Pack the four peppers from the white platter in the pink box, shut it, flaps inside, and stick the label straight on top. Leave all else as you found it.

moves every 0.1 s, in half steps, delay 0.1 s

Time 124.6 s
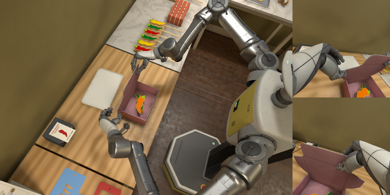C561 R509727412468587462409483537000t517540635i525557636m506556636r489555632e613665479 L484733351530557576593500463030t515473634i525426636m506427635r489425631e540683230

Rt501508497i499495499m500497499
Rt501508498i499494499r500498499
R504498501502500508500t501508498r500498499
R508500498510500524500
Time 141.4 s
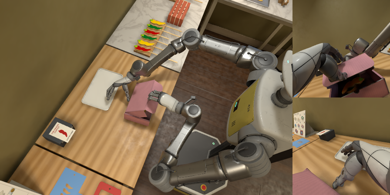C561 R486774392495574433400500507104t509490633i525612635m507612636r489613631e588701454 L539742380456578543578557477044t514479634i525419635m506419635r488418632e545741276

hold
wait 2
R503498497
Lt500502501
hold
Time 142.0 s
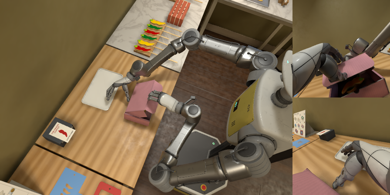C561 R486774392495574433400500507104t509490633i525612635m507612636r489613631e588701454 L539742380456578544578557477044t514480634i525419635m506419635r488418632e545741276

hold
R502498501 L497514503500502500500e498496492
L491530504e498498486
R503498503 L487534505e500498485
L483532506
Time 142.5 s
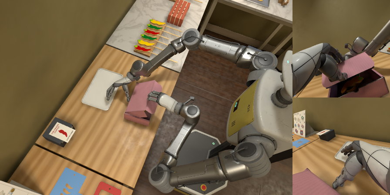C561 R486773392495574433400500507103t509493634i525612635m507612636r489613631e588701454 L538746381456578544578557476046t513482635i525419635m506421634r488419631e545741275

R504500501t499494499 L479534507m500497502
R505502497t499491498 L477536506t500498500m500493504
Rt498486496 L475528507m500489505
Rt497481495 L475522507t501497499m500485506
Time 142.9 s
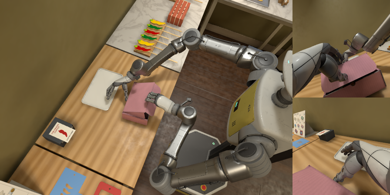C561 R485773394495574433400499507092t511504636i525612635m507612636r489613631e588701454 L535751382456578544578558476041t513483635i525419635m506432630r488419631e546742273

Rt497476493 L479522506499500496500t501496499m500481507
Rt496472492 L484528502498500492500t501495499m500477508
Rt496468490 L486530502496500486500m500473509e495494495
Rt495465488 L486532502494500483500t501496500m500469510
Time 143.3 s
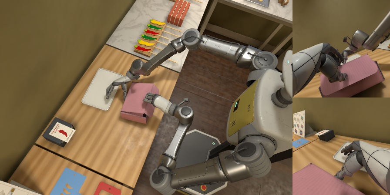C561 R485773394495574433400499507095t510501636i525612635m507612636r489613631e588701454 L533755383459580543580554476042t513481634i525419635m506427632r488419631e546742272

Rt497474489 L492524502494502483500t501493500m500496501
Rt497478490 L496520501495502483500t502490500m500508499
Rt498482492 L498510501497500490500t502487499m500511498
Rt498486493 Lt503484499
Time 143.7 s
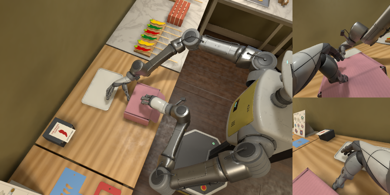C561 R485774393495574433400499507104t508486631i525612635m507612636r489613631e588702454 L532760383471587540587542473055t512488634i525419635m506414636r488419631e545741272

Rt499488495 Lt503483499
R507498496t499489495 L496500501t503482498
Rt499489495 Lt503481498
Rt499489495 Lt503480498
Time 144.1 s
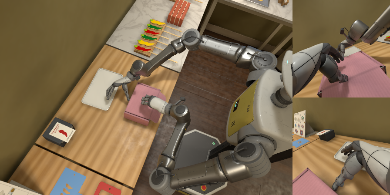C561 R485774393495574433400499507104t508488632i525612635m507612636r489613631e588702454 L532760383471587539587541473051t513486634i525419635m506418635r488419631e545741272

Lt503480497
Lt504480497
Rt498487495 Lt503481497
L496498501t503481497
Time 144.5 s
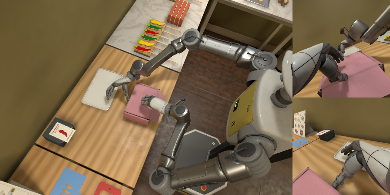C561 R485774393494574433400499507104t509491633i525612635m507612636r489613631e588702454 L533761383471587539587541473047t513482634i525419635m506418635r488419631e545741272

hold
Lt503482497
Rt498484494 L496498501t503483497i500499500r500499500
L511494495503500512500t502487497i500496500m500496500r500495500
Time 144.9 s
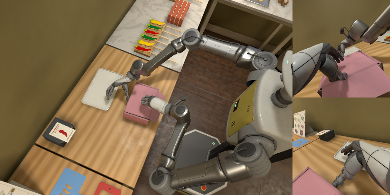C561 R485774393495574433400499507104t509492634i525612635m507612636r489613631e588702454 L533761383471587539587541473045t514480634i525419635m506418635r488418631e545741272

L532488490508502525500t502489498i500495500e513512493
L550492485511502536500t501492498e522524490
L557502481513500542500t501496499e530530490
Rt499494497 L561516482515500544500t500501500e537536490
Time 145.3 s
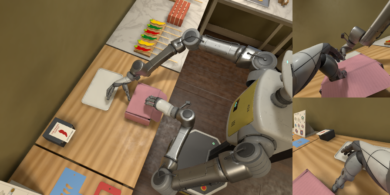C561 R486774392495574433400500507104t507479629i525612635m507612636r489613631e588702454 L540759380454577545576560476040t515470632i525414635m506414635r488414631e550746271

Rt500500499 L561526482515502544500t499506501e537534492
Rt500503501 L558538483513502542500t498509502e536534495
Rt501506503 L552546484512500540500t498511502e533530500
Rt501509504 L539552490511500534500t498511501e526524506
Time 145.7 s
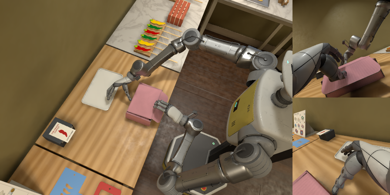C561 R486774393495574433400500507104t508481630i525612635m507612636r489613631e588701454 L550765377434555551555582483047t514477634i525414635m506414635r488414631e557753270

Rt501508503 L519552495508502525500t498510500
L496540501505502513500t499508500
L481526507
L473510509
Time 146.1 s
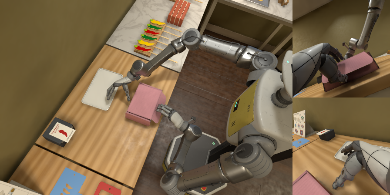C561 R486774393495574433400500507104t509489633i525612635m507612636r489613631e588701454 L551773377428545554545588486057t512487634i525414635m506414635r488414631e560755271

L471498509t500498500
L475484508
L483470506t500497500e480484503
L492460502497500497500m501497501e480482501
